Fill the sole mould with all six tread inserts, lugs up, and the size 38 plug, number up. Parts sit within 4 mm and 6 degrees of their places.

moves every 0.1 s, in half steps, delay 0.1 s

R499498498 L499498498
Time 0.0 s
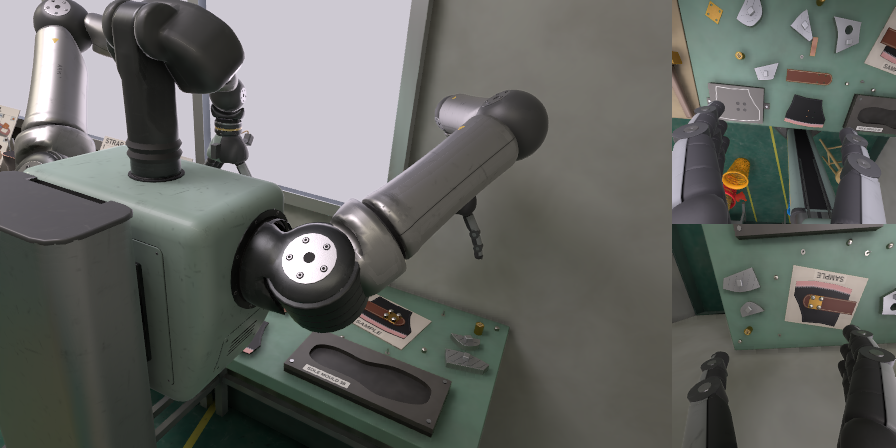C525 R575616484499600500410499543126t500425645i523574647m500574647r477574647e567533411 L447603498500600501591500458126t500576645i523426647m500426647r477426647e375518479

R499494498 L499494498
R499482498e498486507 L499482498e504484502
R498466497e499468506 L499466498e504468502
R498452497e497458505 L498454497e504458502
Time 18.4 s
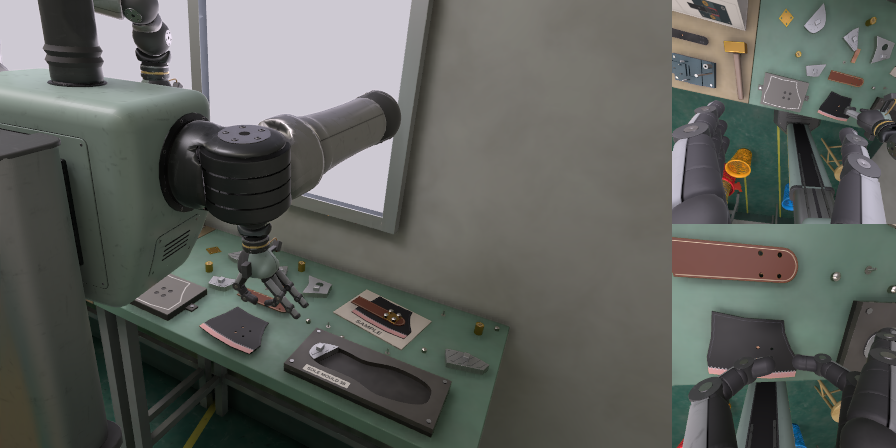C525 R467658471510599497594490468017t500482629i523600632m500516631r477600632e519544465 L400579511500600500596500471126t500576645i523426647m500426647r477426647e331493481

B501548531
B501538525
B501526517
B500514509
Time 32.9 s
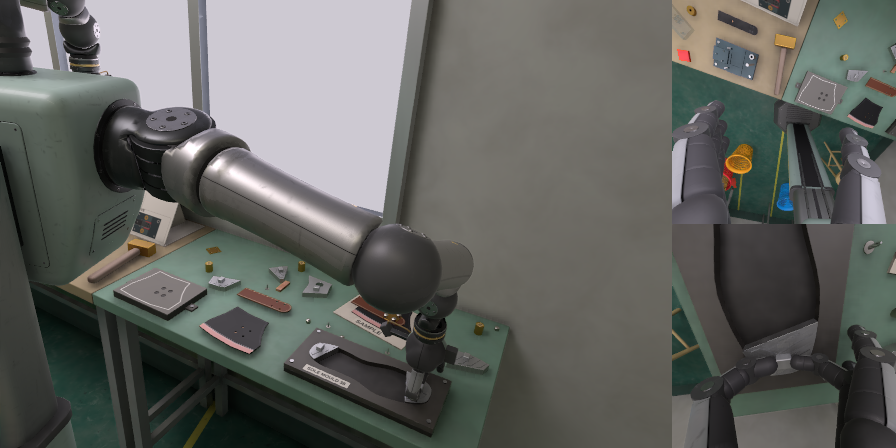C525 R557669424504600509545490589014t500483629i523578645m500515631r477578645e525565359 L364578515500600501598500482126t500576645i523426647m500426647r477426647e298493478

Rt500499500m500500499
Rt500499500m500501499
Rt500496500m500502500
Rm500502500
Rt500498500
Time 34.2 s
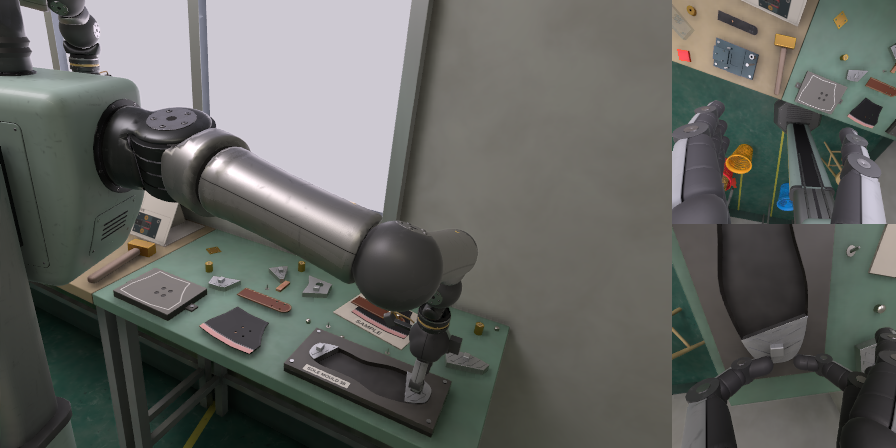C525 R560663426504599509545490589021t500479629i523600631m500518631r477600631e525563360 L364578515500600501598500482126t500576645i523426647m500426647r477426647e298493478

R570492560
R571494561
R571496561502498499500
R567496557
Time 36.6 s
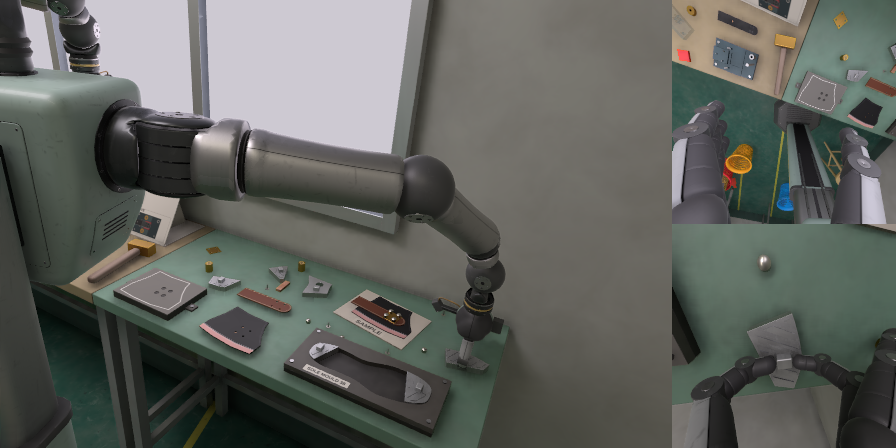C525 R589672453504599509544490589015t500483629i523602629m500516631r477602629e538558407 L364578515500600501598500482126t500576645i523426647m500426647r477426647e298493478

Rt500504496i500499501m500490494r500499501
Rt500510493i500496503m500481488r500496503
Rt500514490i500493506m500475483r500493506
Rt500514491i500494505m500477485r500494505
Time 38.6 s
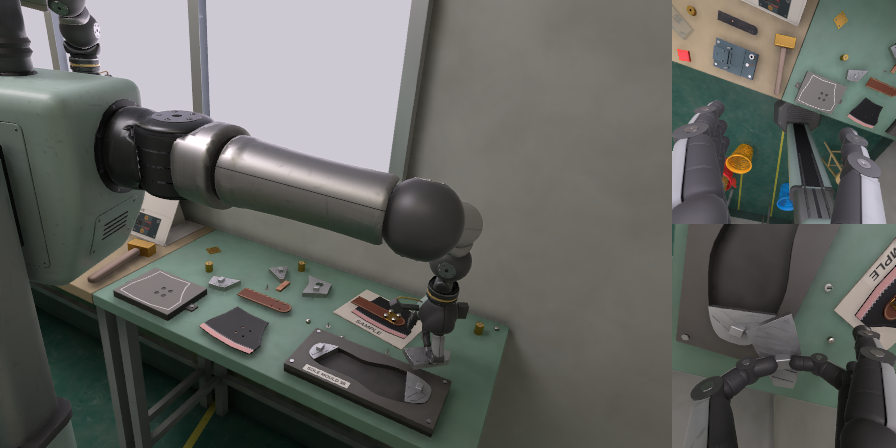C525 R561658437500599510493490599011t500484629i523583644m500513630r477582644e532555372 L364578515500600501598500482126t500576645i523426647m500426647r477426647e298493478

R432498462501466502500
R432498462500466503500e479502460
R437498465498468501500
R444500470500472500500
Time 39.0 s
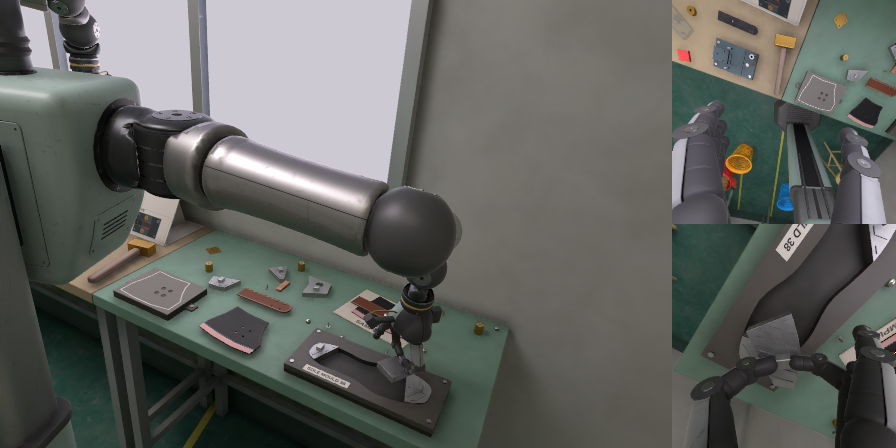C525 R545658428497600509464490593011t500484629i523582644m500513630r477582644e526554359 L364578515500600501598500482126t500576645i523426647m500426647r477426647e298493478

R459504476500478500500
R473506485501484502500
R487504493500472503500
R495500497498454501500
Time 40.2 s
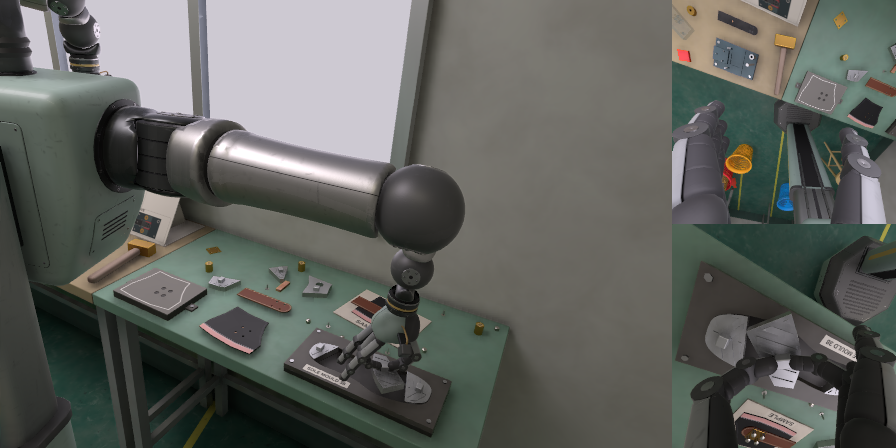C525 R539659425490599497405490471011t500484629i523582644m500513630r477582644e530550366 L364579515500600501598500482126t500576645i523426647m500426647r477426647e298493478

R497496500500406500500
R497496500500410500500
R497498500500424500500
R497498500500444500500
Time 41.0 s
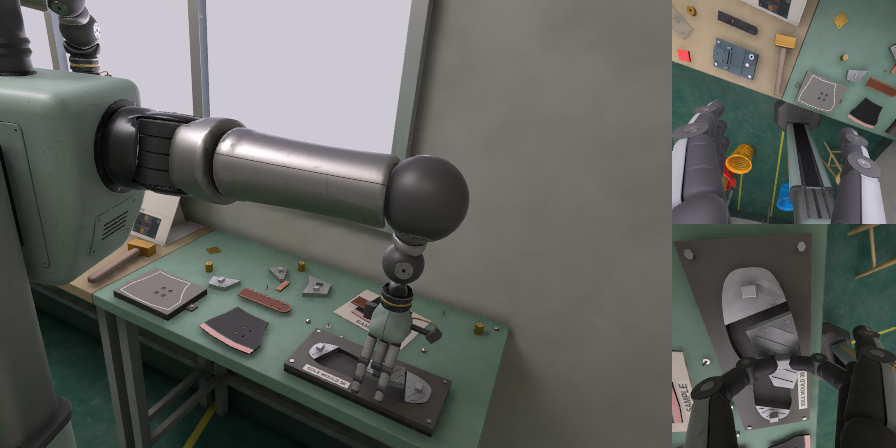C525 R539659425496600491455490411011t500484629i523582644m500513630r477582644e532548371 L364578515500600501598500482126t500576645i523426647m500426647r477426647e298493478

R504510499501502502500
R507524499502502503500e505512509
R504524499
R499516498
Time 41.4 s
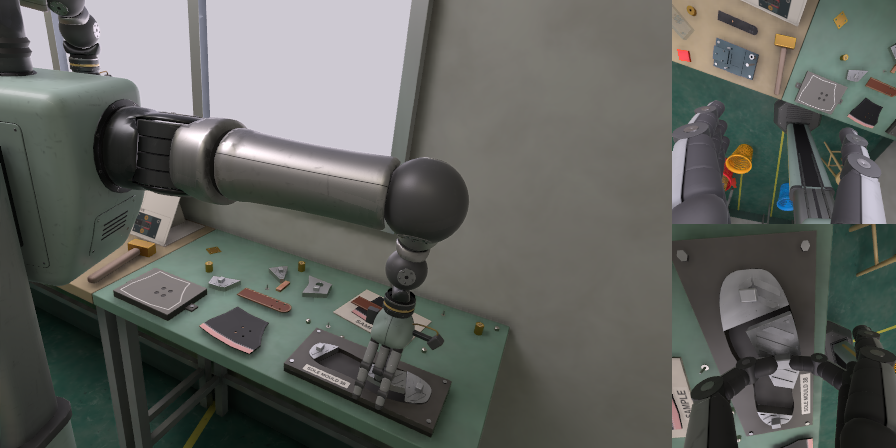C525 R540663425494599492454490412011t500484629i523582644m500513630r477582644e532549372 L364578515500600501598500482126t500576645i523426647m500426647r477426647e298493478

R498510497
R499506498
R499506498
R498508497
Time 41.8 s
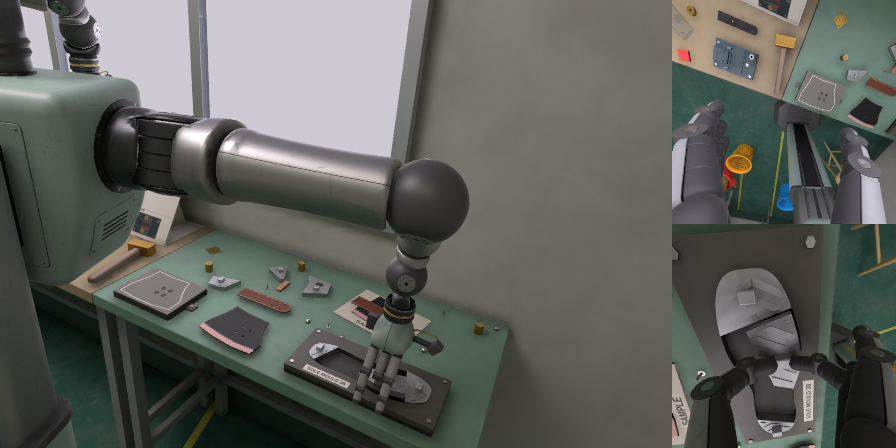C525 R540666425494600492454490412011t500484629i523582644m500513630r477582644e533550373 L364578515500600501598500482126t500576645i523426647m500426647r477426647e298493478

R499510496
R499510496
R499508496500498500500
R501506494
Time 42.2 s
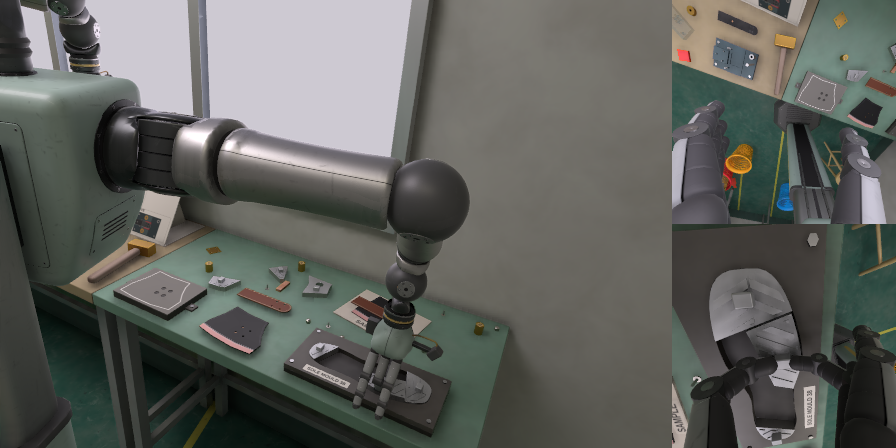C525 R540668424494600492454490412011t500484629i523582644m500513630r477582644e533550374 L364578515500600501598500482126t500576645i523426647m500426647r477426647e298493478

R499502496
hold
hold
Rt500508495m500487493
Rt500500501m500499500
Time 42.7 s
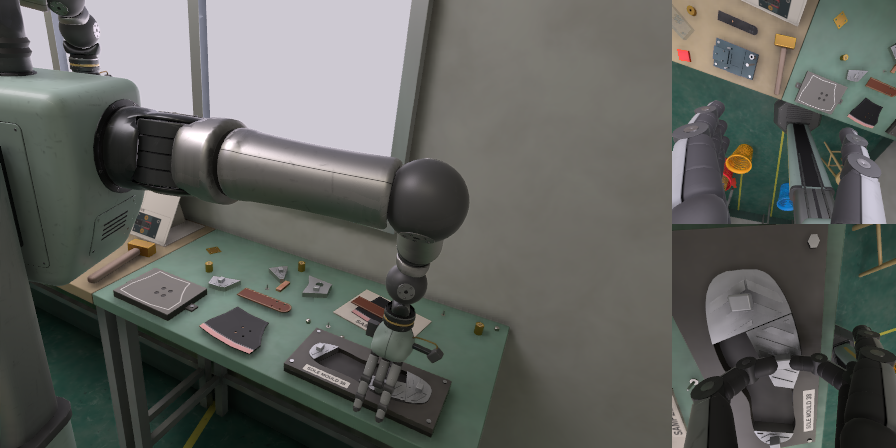C525 R540669424494600492455490411011t500484628i523582644m500513630r477582644e533550375 L364578515500600501598500482126t500576645i523426647m500426647r477426647e298493478

Rt500499500m500500501
Rt500499500m500500499
Rt500499499m500500499
Rt500499499m500501499
Rt500496500m500503500
Rt500496500
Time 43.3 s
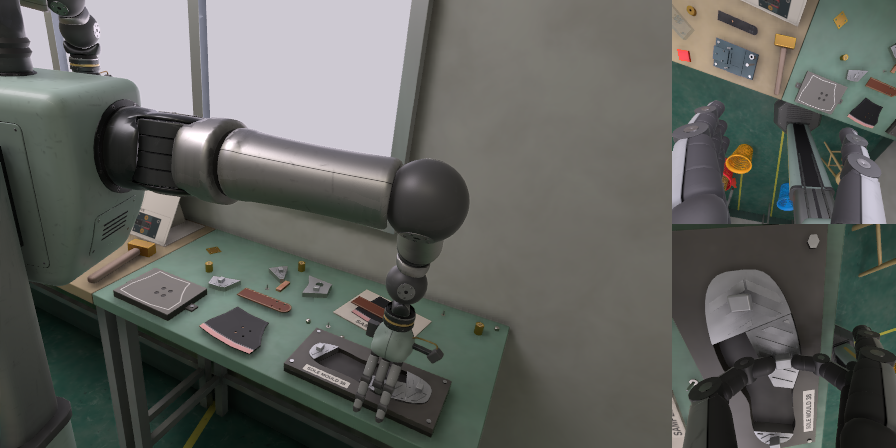C525 R540669424494599492455490411016t500482628i523582644m500515631r477582644e533550375 L364578515500600501598500482126t500576645i523426647m500426647r477426647e298493478

Rt500498500i500503499r500503499
Ri500507496r500507496
R497494500t500501501i500509494r500509494
R497486500499500498500
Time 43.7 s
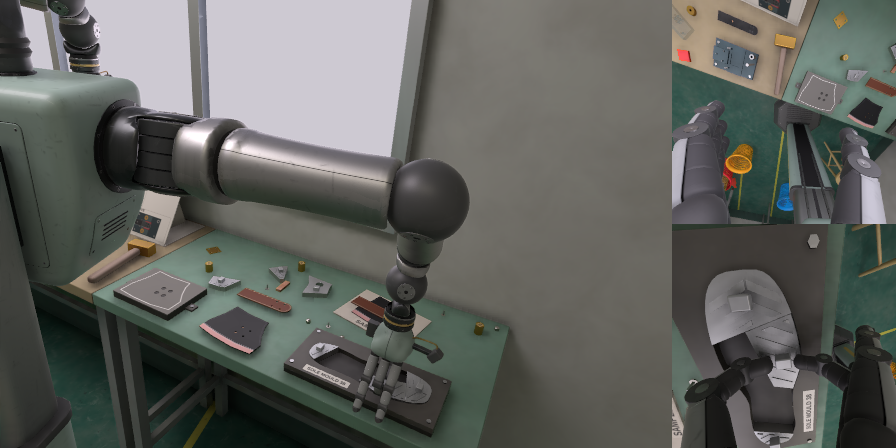C525 R540669424494599492455490411021t500479628i523587642m500518631r477587642e533550375 L364578515500600501598500482126t500576645i523426647m500426647r477426647e298493478

R492472503499498496500i500513490r500513490
R480460513499492498500i500513490r500513490
R460462534500482500500m500501500
R438478554500472500500i500505496r500505496
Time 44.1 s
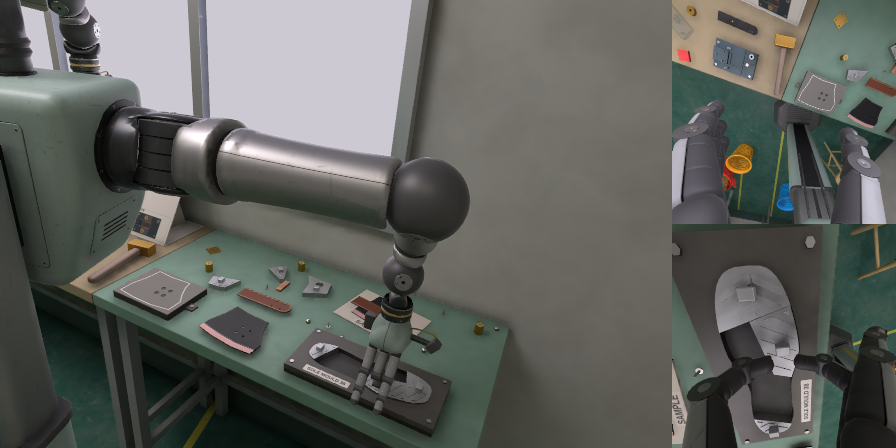C525 R539664425496600491457490410020t500480629i523595636m500518631r477595636e533549373 L364578515500600501598500482126t500576645i523426647m500426647r477426647e298493478

R422490566500466500500i500504497r500504497
R417496570500464500500i500504496r500504496
R416498571500462500500
R416498568500464500500i500504496r500504496
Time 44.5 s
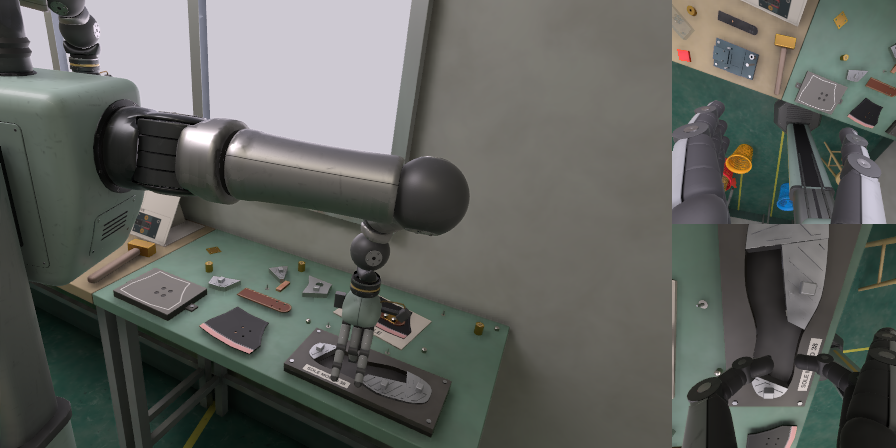C525 R521661441499600490483490402021t500480629i523599632m500519631r477599632e537553389 L364579515500600501598500482126t500576645i523426647m500426647r477426647e298493478

R415498569501462502500i500502498r500502498
R416498568500462500500
R415498569500462500500e494522619
R416498571500464500500i500505496r500502498
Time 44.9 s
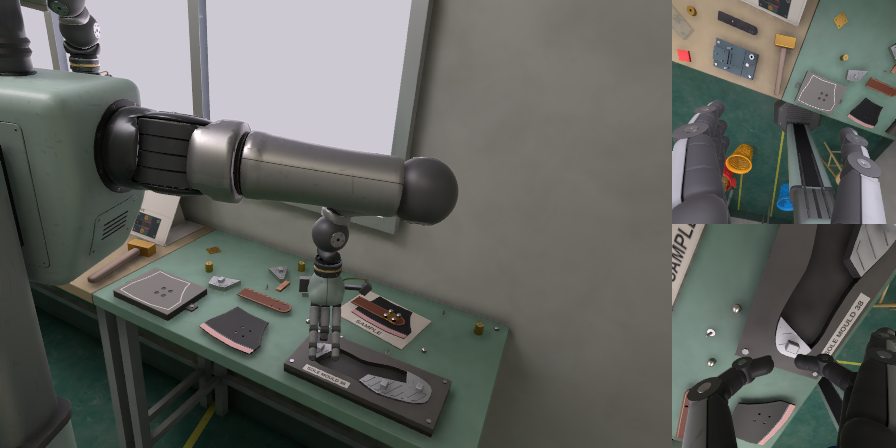C525 R506661454501600490508490401021t500480629i523598633m500519631r477598633e538558405 L364578515500600501598500482126t500576645i523426647m500426647r477426647e298493478

R416498571500464500500
R416500568501464502500i500504496e468504619
R416498568501462502500i500503497e456484626
R419496568500462500500i500503497e446472626
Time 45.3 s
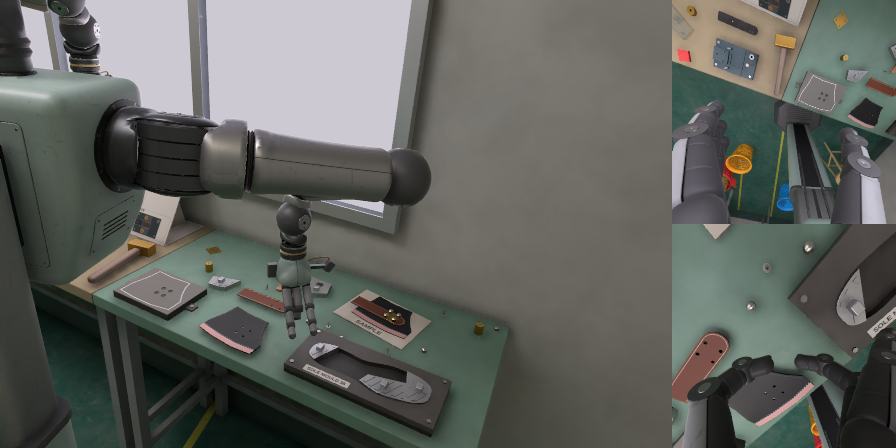C525 R487661470504600491536490407021t500480629i523600631m500519631r477596635e533561432 L364579515500600501598500482126t500576645i523426647m500426647r477426647e298493478

R419498568500464500500e437478618
R419498568500464500500
R416498568500462500500
R416498568501462502500i500504496e418486590
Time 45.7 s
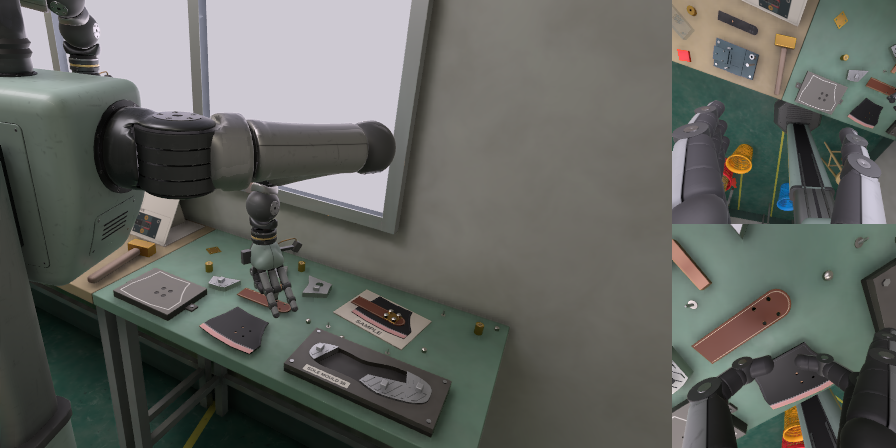C525 R470661485506599492560490421021t500480629i523600632m500519631r477596635e519557457 L363579515500600501598500482126t500576645i523426647m500426647r477426647e298493478

R416498568501464502500e413478583
R419498568503464500500e413486570
R421500564500464500500e416502558
R426500561500466500500e417500550
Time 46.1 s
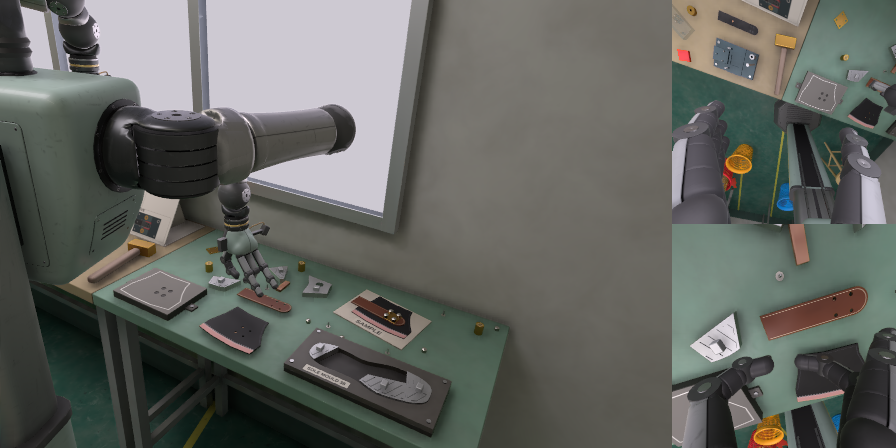C525 R451661501508599494580490441021t500480629i523600631m500519631r477596635e501554475 L363579515500600501598500482126t500576645i523426647m500426647r477426647e298493478

R441504548501472502500e433504537
R460504534503482500500
R478506517503490500500
hold
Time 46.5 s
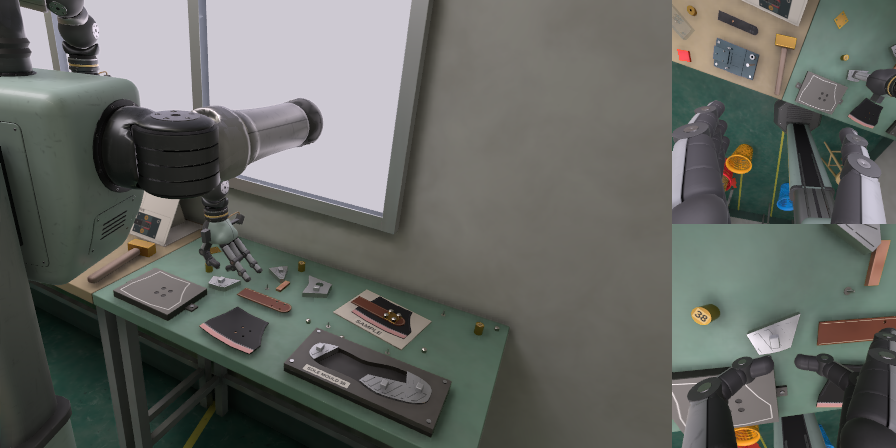C525 R438662512509599496591490459021t500480629i523600631m500519631r477596635e486554483 L363579515500600501598500482126t500576645i523426647m500426647r477426647e298493478

hold
hold
R500498497500500500500
R500504497
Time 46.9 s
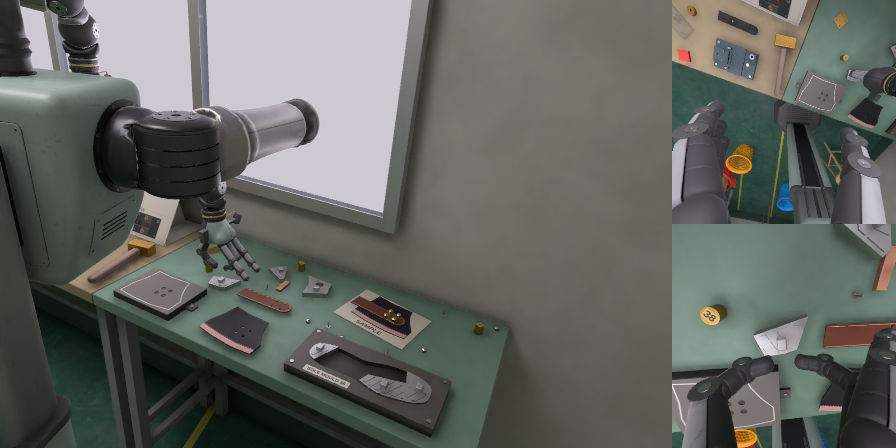C525 R437662513509600497591490461021t500480629i523600631m500519631r477596635e485555484 L363578515500600501598500482126t500576645i523426647m500426647r477426647e298493478

R502512499
R502522499
R502530499
R502532499500500500500
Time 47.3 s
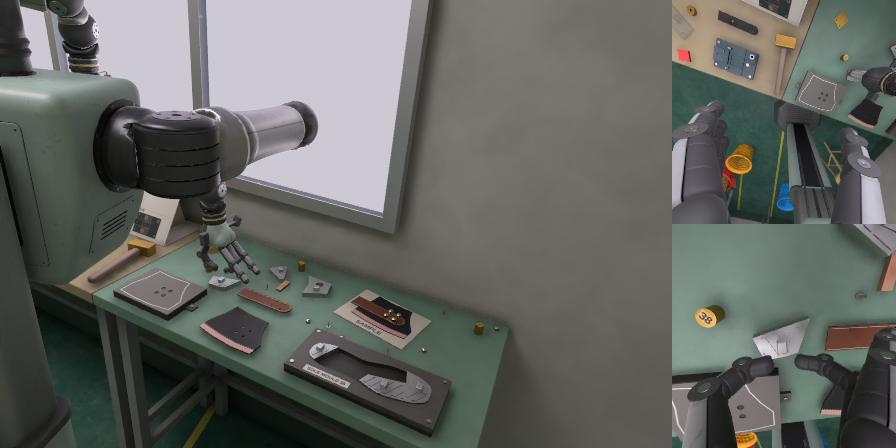C525 R437665513509600496591490461021t500480629i523600631m500519631r477596635e484556484 L363579515500600501598500482126t500576645i523426647m500426647r477426647e298493478

R500526497
R500518497t500504500i500503498m500496500r500507494
R500508497t500505500m500494500
R500502497
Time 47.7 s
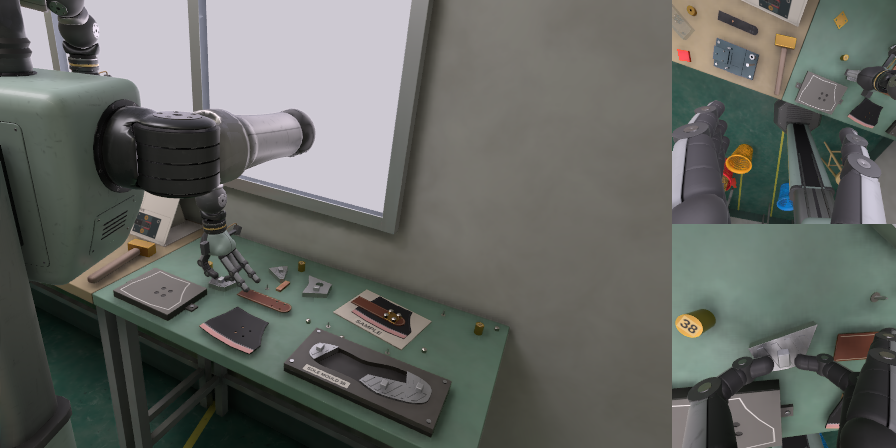C525 R437671513509599496591490461020t500481629i523601631m500518631r477597634e483560484 L363579515500600501598500482126t500576645i523426647m500426647r477426647e298493478

Rt500504500m500494500
Rt500503500m500494500
Rt500501498m500495497
Rt500507494i500495504m500486490r500499501
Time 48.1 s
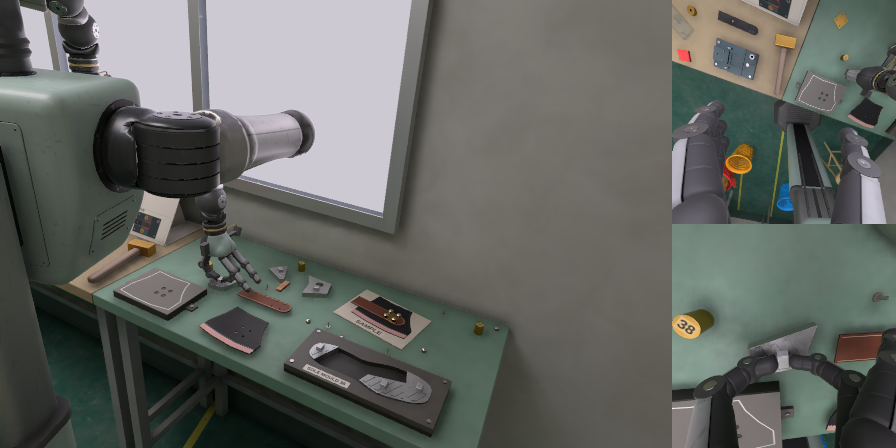C525 R437671513509599496591490461010t500485630i523602629m500512632r477601631e483561484 L363579515500600501598500482126t500576645i523426647m500426647r477426647e298493478

Rt500513490i500494505m500478483r500496504
Rt500515490i500494505m500477483r500493506
Rt500515490i500494505m500476483r500493506
Ri500494505r500494505
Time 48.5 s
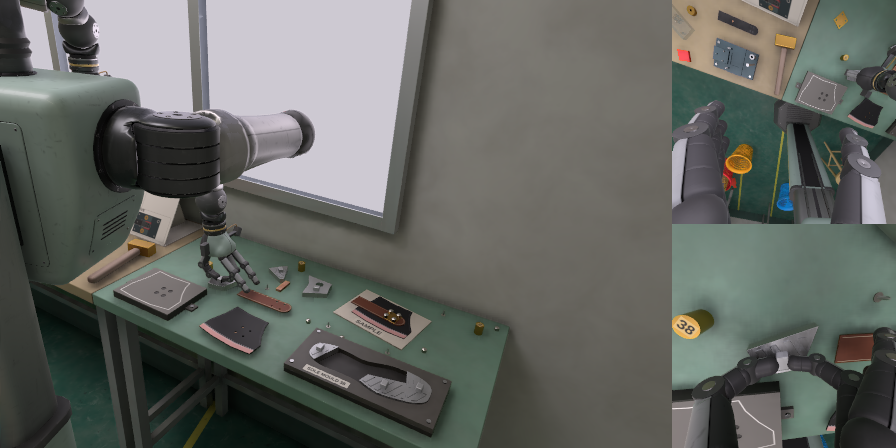C525 R437672513509600496591490461008t500486628i523597634m500511630r477596635e483561484 L363579515500600501598500482126t500576645i523426647m500426647r477426647e298493478

R502494499t500515490i500493505r500495504
R502488499i500493504
R500472497
R502452496i500494503m500476483r500499501
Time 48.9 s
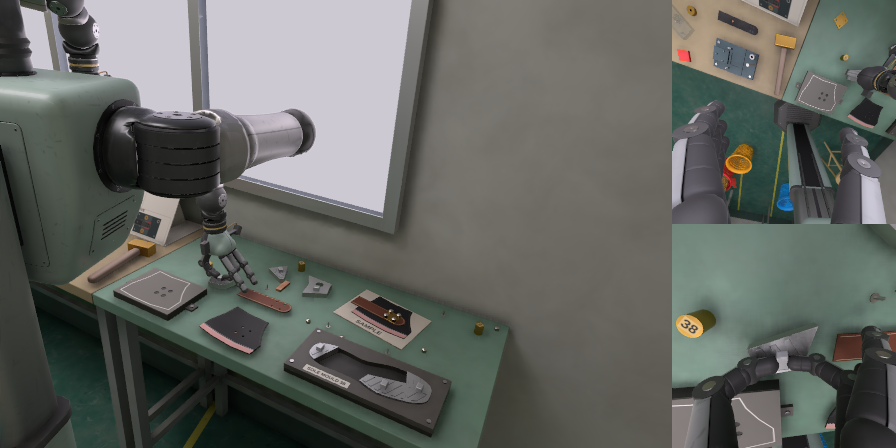C525 R437670513509600496591490461008t500485628i523588640m500511630r477590640e483560484 L363579515500600501598500482126t500576645i523426647m500426647r477426647e298493478

R516442488500508500500i500493504
R537444473500520500500
R556460459500530500500i500494503
R567480450498534501500
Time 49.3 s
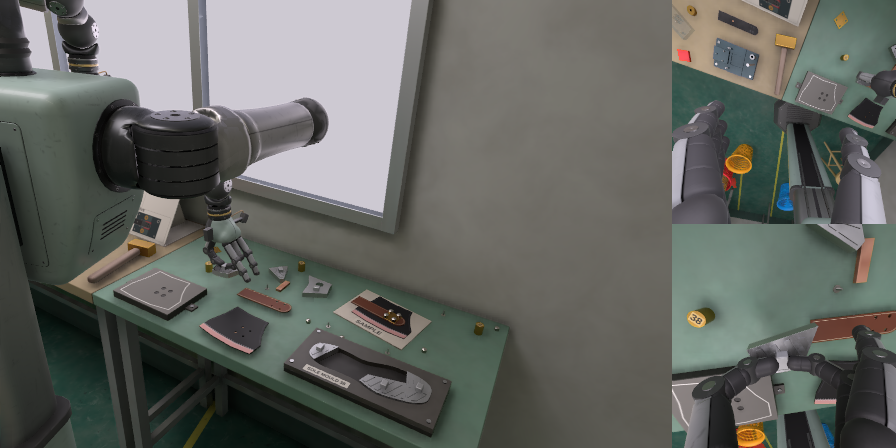C525 R443658509509600496587490452008t500485628i523581644m500511630r477589640e490554481 L363579515500600501598500482126t500576645i523426647m500426647r477426647e298493478

R570494450498536501500
R572498449499536498500
R571498447499536498500
R569498449500536500500e561496445
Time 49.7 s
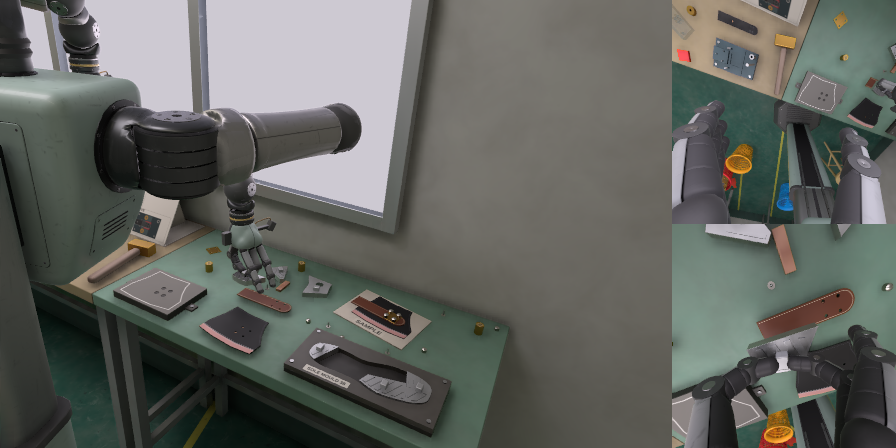C525 R460657497507599493568490427008t500485628i523578645m500511630r477589640e509553468 L363579515500600501598500482126t500576645i523426647m500426647r477426647e298493478

R569498449500534500500
R569498449500536500500
R571500447499536498500
R569498449499536498500
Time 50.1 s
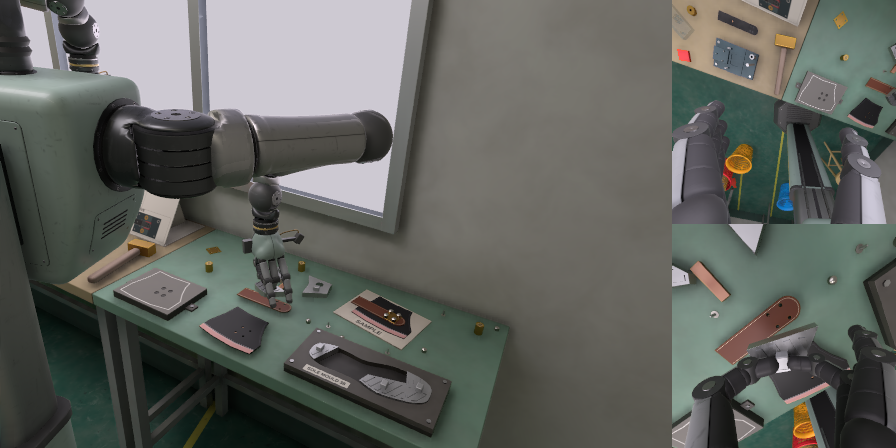C525 R474657487505600491549490413008t500485628i523578645m500511630r477589640e520552457 L363579515500600501598500482126t500576645i523426647m500426647r477426647e298493478

R567498450500536500500
R569498449500536500500
R568498447499536498500
R567498450499534498500
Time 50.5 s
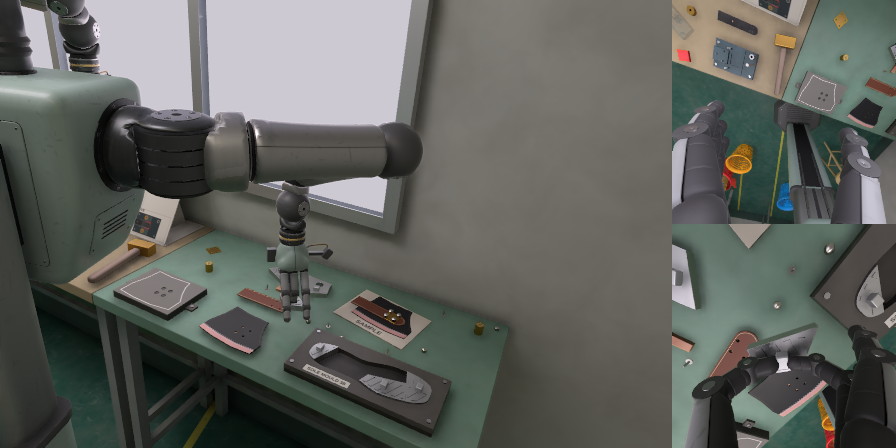C525 R491657475502599490520490402008t500485628i523578645m500511630r477589640e532553434 L364578515500600501598500482126t500576645i523426647m500426647r477426647e298493478

R571498447499536498500
R571496447500536500500
R569496449502536499500
R567498450500536497500
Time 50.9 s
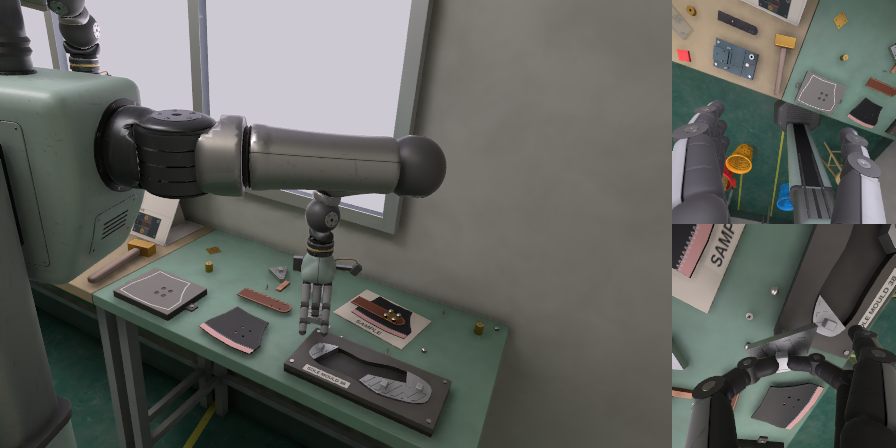C525 R504657465499599490496490401008t500485628i523578645m500511630r477589640e537553419 L364578515500600501598500482126t500576645i523426647m500426647r477426647e298493478

R568498447499536498500
R568498447500536500500
R566498448500536500500
R569496449500536497500
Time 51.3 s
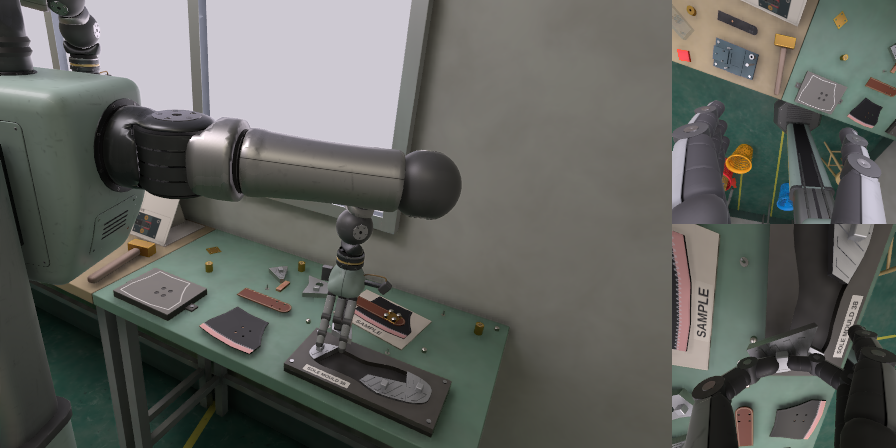C525 R520657454496599490469490406008t500485628i523578645m500511630r477589640e538554400 L364578515500600501598500482126t500576645i523426647m500426647r477426647e298493478

R569496449500536497500
R568496447499536498500e489508443
R565498450500534500500e489512453
R560500456500532500500
